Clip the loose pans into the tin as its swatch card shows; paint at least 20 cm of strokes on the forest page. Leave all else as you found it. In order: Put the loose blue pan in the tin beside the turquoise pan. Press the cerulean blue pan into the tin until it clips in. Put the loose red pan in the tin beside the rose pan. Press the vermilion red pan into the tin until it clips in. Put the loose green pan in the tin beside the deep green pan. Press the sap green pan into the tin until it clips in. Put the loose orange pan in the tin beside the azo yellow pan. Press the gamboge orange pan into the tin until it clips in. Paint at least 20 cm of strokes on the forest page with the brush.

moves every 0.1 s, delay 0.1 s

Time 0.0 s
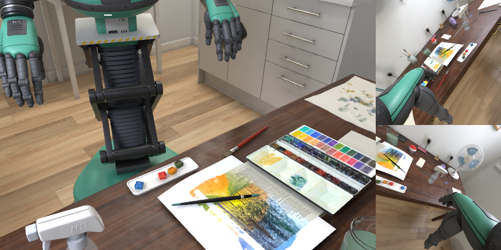C533 R423575404500600499527499404096t515488623i521606624m504606625r487607622l472604602e340546463 L518578463500600501473499596096t515512623i521394624m504394625r487393622l472396602e537591538

hold
B502501504
B505505514
B511511529
B516517544
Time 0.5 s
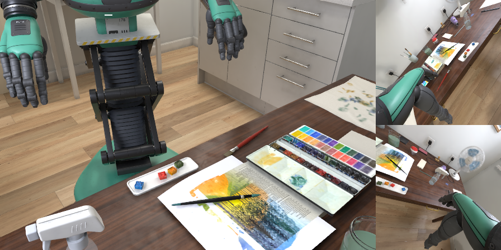C533 R427575403501600499529499404096t515488623i521606624m504606625r487607622l472604602e342546461 L521577465500600501471499596096t515512623i521394624m504394625r487393622l472396602e537591539

B521521557
B524525567
L501500500 B526528574
B527530577
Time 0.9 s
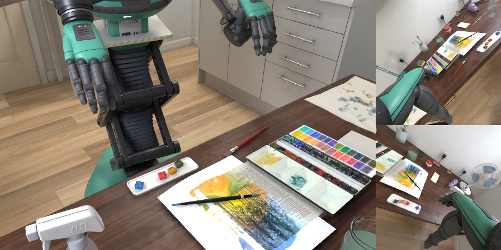C533 R463575398501600499544499410096t515488623i521606624m504606625r487607622l472604602e366546443 L545578474500600501456499590096t515512623i521394624m504394625r487393622l472396602e547591549

B527529578
B527528575
B525526570
B522523561
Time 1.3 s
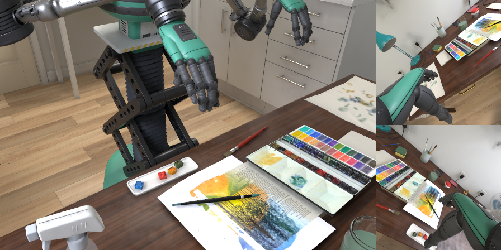C533 R509575400500600500563499422096t515488623i521606624m504606625r487607622l472604602e405546423 L573578492499600501437499578096t515512623i521394624m504394625r487393622l472396602e559591566

B517518550
B513513536
B507507520
hold
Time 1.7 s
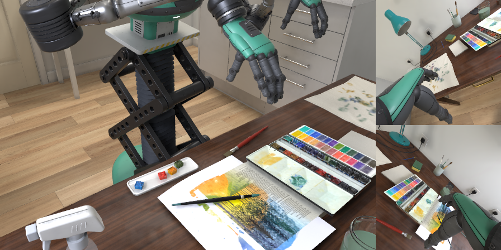C533 R536575407500600499572500431096t515488623i521606624m504606625r487607622l472604602e433546415 L588578506499600501428499569096t515512623i521394624m504394625r487393622l472396602e564591579

hold
hold
hold
hold
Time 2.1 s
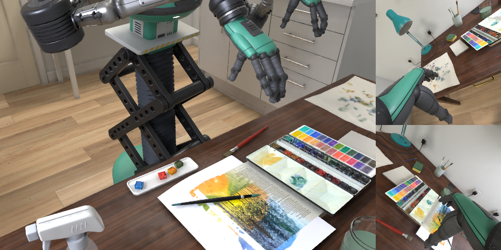C533 R536575407501600500572499431096t515488623i521606624m504606625r487607622l472604602e435546415 L587577506500600501428499569096t515512623i521394624m504394625r487393622l472396602e564591580

hold
hold
R499499500
hold
